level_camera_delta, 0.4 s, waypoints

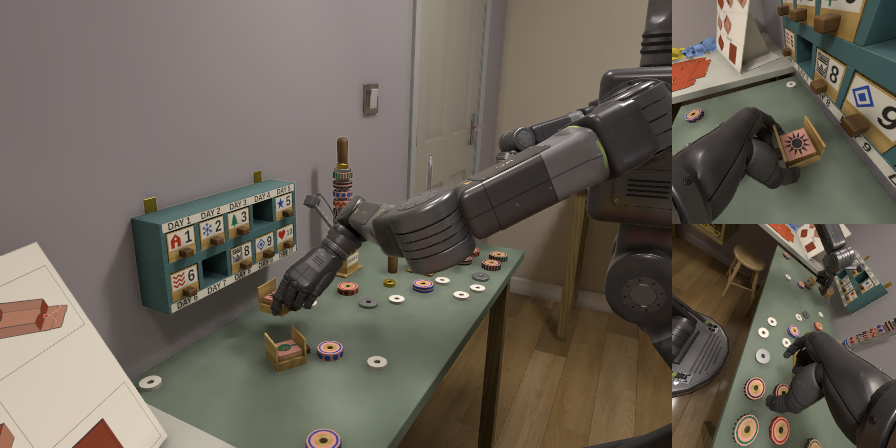R 410 367 1220, 0 100 0, -73 0 -69, 45, tips 15 6 124, 15 88 125, 6 44 74, -10 40 66, -21 39 59. L -101 429 883, -42 87 25, 52 0 85, 34, tips 15 -12 124, 14 -79 125, 7 -43 67, -10 -40 59, -21 -40 53. Base. Camera 499, 0 29 96, 100 1 0

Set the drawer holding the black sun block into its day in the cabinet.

R500500499500500500501t500500500i500500500m500500500r500500500l500500500 L468439434505500508485t502475496i503524495m500500497r500499498l500499498 B500500500
